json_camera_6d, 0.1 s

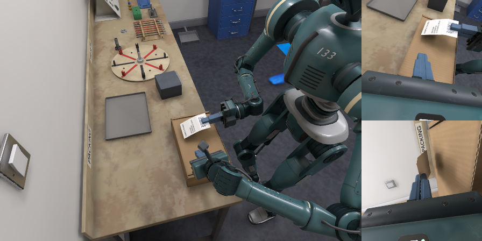R 95 3 912, -96 29 -1, 17 60 78, 0. L 62 116 802, -29 -20 94, 93 -30 22, 0. Base. Camera 849, -2 -64 -77
{"right": {"position": [0.095, 0.003, 0.912], "rotation": [-0.235, -0.743, 0.626, 0.170, 0.603, 0.779], "gripper": 0.000}, "left": {"position": [0.062, 0.116, 0.802], "rotation": [-0.234, -0.933, -0.274, 0.929, -0.298, 0.220], "gripper": 0.000}, "base": [0.000, 0.000, 0.000]}

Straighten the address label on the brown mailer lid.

{"right": {"position": [0.107, 0.031, 0.890], "rotation": [-0.228, -0.742, 0.630, 0.164, 0.609, 0.776], "gripper": 0.000}, "left": {"position": [0.062, 0.116, 0.802], "rotation": [-0.234, -0.933, -0.274, 0.929, -0.298, 0.220], "gripper": 0.000}, "base": [0.000, 0.000, 0.000]}
